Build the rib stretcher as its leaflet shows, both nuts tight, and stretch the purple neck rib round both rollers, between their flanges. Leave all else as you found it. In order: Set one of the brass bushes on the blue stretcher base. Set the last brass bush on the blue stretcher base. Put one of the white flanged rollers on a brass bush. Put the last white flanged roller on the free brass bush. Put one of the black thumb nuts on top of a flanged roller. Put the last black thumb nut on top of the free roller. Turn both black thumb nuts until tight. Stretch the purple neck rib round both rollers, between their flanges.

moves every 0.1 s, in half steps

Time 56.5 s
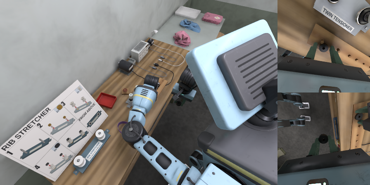C553 R557677365500600500413500550028e614632417 L516704384501600500525500597042e495651310

L500500500500500500460
L500500500500500500460
L500500500500500500466
hold
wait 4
L500472500
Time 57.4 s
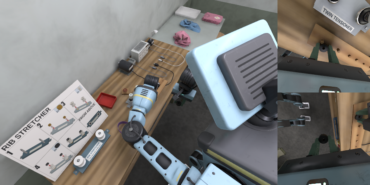C553 R557677365500600500413500550028e614632417 L516704384501600500525500597028e495651310

L497446498
L485444486500488500500
L474456473500476500500
L465466465500468500500
L459472459500464500500
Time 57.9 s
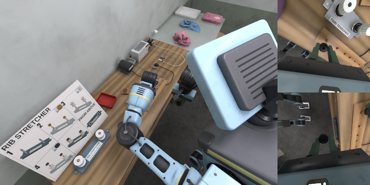C553 R557677365500600500413500550028e614632417 L511691379500600501509499600028e489646305

L458476458498462499500
R497500501 L458476458497462501500
R479500508 L459478459499464502500
R456500515 L458478458500464500500e466476456
R433500522 L456478457498462499500e467472454
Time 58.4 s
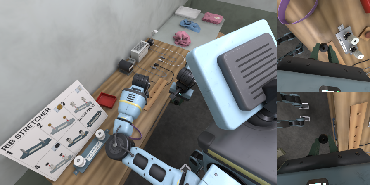C553 R552677366500600500413500550028e611632416 L499685367500600500474499596028e480643293

R419500526 L458476458498462499500
R412500529 L458476458500462500500
R411498530 L458478458500462500500e477480453
R414498530 L459478459500464500500e477470453
R421500527 L461478460500466500500e481476458
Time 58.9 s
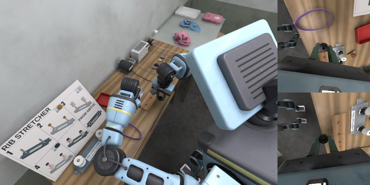C553 R529677374501600499413501550028e597631409 L487678355500600501441499581028e473637281

R438500521 L470484468498472499500
R455498517 L479486478500480500500
R478500510 L488494488500490500500
R493500503502498501500
hold
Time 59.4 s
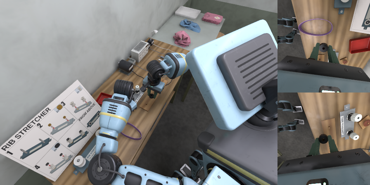C553 R518677377500600500413500549028e591630404 L482675350500600500429500570028e471636275

hold
B502501504
B509506515
B518512531
B526517546
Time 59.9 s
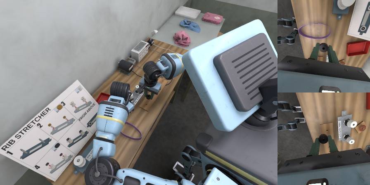C553 R511677374500600500411500545028e581630404 L476675345500600500426500567028e467636270

B532522558
B536525564
B538526567
B537526566
B533524561
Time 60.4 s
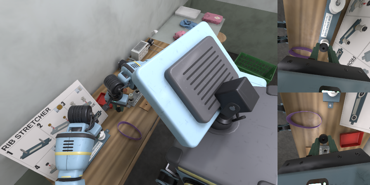C553 R467677351501600500402500522028e529630398 L440675315500600500412500547028e451636240

B529520553
B522515540
B513509524
L504496502498500501500 B505503509
hold
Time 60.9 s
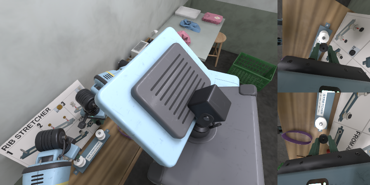C553 R447677334501600501400501509028e502630389 L425676295500600500406500535028e446636222

hold
hold
L499502498
hold
hold
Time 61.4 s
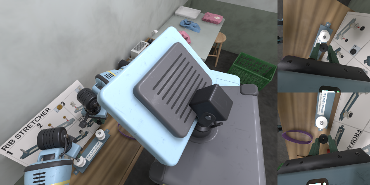C553 R448677335500600500400500509028e503630389 L426675296500600500406500535028e446636223

R502502499 L501502502
R500514493500506500500 L500514500
R500526486500512500500 L500526500
R499528484500512500500 L501530502
R498524487500510500500 L501526502
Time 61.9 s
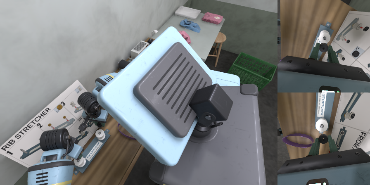C553 R448682332500600500401500516028e502632388 L426680296500600500406500535028e446638223

R500514493
L500504500
hold
R500500500
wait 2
R496500481 L494500487
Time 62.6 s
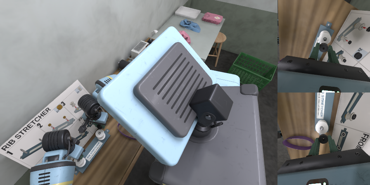C553 R448683331500600500402500518028e502633387 L426682296500600500406500535028e446639222

R493502466 L491500477
R494508467501502502500 L492506478
R496512481 L495514486
R498516494 L497516495
R499516498 L500516500
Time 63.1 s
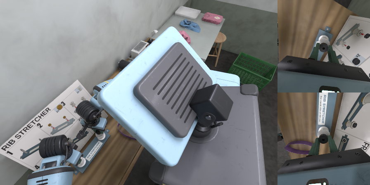C553 R447686325500600501402500519028e500635382 L424684292500600500406500535028e447640219

R500516500 L501516502
R500514500500506500500 L500514500503508501500
R500510500500544500500 L500508500503546501500
R500506500498584501500 L500504500500584500500
R500506500498602501500 L500504500500602500500
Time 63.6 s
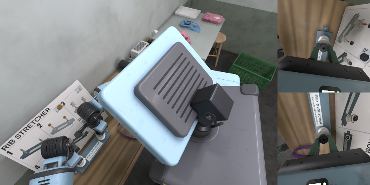C553 R447688325500600500413500549028e500636382 L424686292500600501423500564028e447641218

R498506501498608501500 L500504500500606500500
R497506502500608500500 L502504499500608500500
R495506503500608500500 L501504497500608500500e499490496
R496506505498608501500 L501504497500608500500
R495506506499608503500 L502504496500606500500
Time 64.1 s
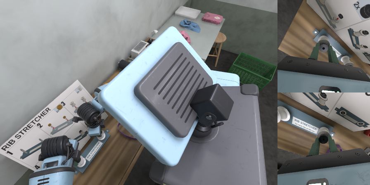C553 R447688324500600500494500600028e500639381 L424686292500600501512499599028e447639218

R496506508500610500500 L502504496500608500500
R494506509500608500500 L501504494499606498500
R495506511500608500500 L501504494499606498500
R496506512500610500500 L501504494497606499500
R497506514501610502500 L500504493497606499500
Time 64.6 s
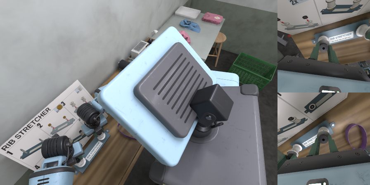C553 R447688323500600499582500558028e500641380 L424687293500600501591500542028e447638218

R497506514503608501500 L500504493497606499500e499490496
R500506514502608499500 L499504491498608501500
R501506516500600500500 L497504492498598501500
R503506515502564499500 L497504492498560501500
R506506515504524499500 L497504492497522502500
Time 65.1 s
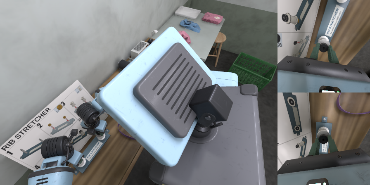C553 R446688323499600498597500476028e500644379 L425687293501600502591500458028e447636218

R506506515
hold
R506506515503502498510 L495504493498498501510
hold
hold
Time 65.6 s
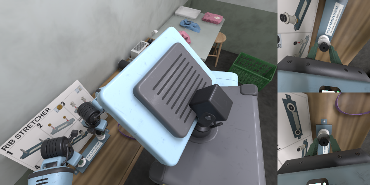C553 R447689325500600499596500473038e501645380 L424687292500600501590500457038e447637218

hold
R499500498503494501500 L501500497498494501500
R499500498503456501500 L500500500500456500500
R500500500500416500500 L501500502500416500500
R500498500499398498500 L500500500500398500500
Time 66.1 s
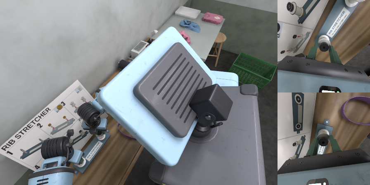C553 R447689325500600500600500506038e500644380 L424687292500600501599500489038e447637218

R500500500502396499500 L500500500500396500500e500498500
R500500500502394499500 L500500500499394498500
R498498501500394500500 L500500500499394498500
R498500501500396500500 L500500500500394500500
R500500500500396500500 L500500500500396500500
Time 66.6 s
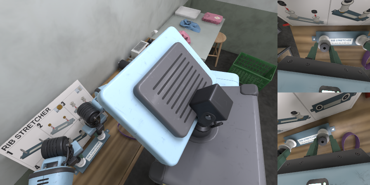C553 R446689325500600500548500588038e500640381 L424687292500600501562499578038e447638218

R500500500500394500500 L500500500500396500500
R500500500502394499500 L500500500500394500500
R500500500502394499500 L500500500500394500500
R500500500500394500500 L500502500499394498500e499500503
R500500500500396500500 L501502502499396498500
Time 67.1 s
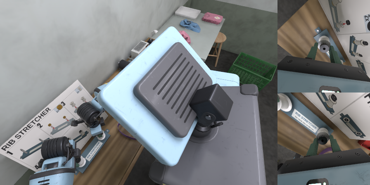C553 R446689325500600500451500587038e500638382 L424687292500600501467499594038e447640218

R500500500500396500500 L500500500500394500500
R500500500502396499500 L500500500500396500500
R500500500502402499500 L500500500499402498500
R500500500500438500500 L500500500499438498500
hold
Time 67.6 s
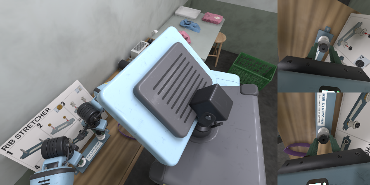C553 R446689325500600500402500520038e500636382 L424687292500600501407500536038e447641218

R500500500500498500500
R500500500500500500462 L500500500500500500462
hold
R500500500
hold
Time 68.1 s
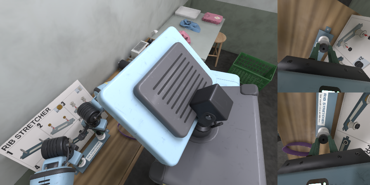C553 R446689325500600500402500518028e500636382 L424687292500600500406500535028e447641218

R500500500500508500500 L500500500500508500500
R500500500500544500500 L500500500501546502500
R500500500498584501500 L500500500501584502500
R499500498498602501500 L500500500500602500500
R497500499498608501500 L500500500500606500500
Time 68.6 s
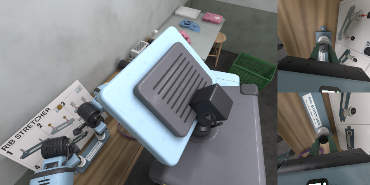C553 R447689325500600500424500565027e500637382 L424687292500600500437500578027e447641218

R497500502498608501500 L502500499501606502500e499490496
R495500503499608503500 L502500499501608502500
R493500505499606503500 L503500498500606500500
R495500506499606503500 L502500496500606500500
R493500507499608503500 L502500496500608500500
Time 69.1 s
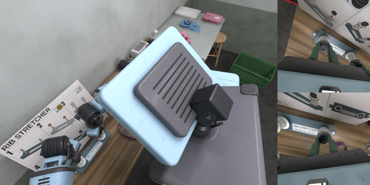C553 R447689324501600500515500599027e500639381 L424687292499600500533500595027e447639219

R494500509499608503500 L504498495500606500500
R494500512501610502500 L503498493500606500500
R495500513501608502500 L502498492499606498500e500488493
R496500515501608502500 L502498492499606498500
R499500516501608502500 L499498491499604498500
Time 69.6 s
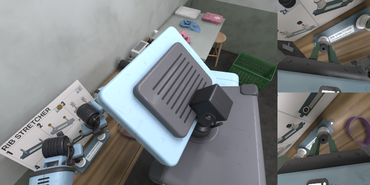C553 R447689323501600499591500541027e500642380 L424687293500600501597500522027e447637218

R499500516504608502500 L499498491497604499500
R501500516503600501500 L499498491498598501500
R503500518503564501500 L496498491498560501500
R504500517 L496498491498520501500
hold
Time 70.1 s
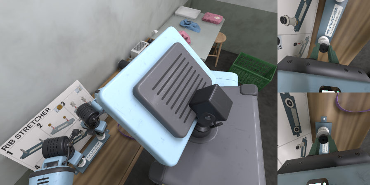C553 R446689323500600498597500474027e500644379 L425687293500600502590501456027e447637218

R506500515504502499500
hold
R507500517504502499510 L496498491497498499510
hold
hold
L500500500
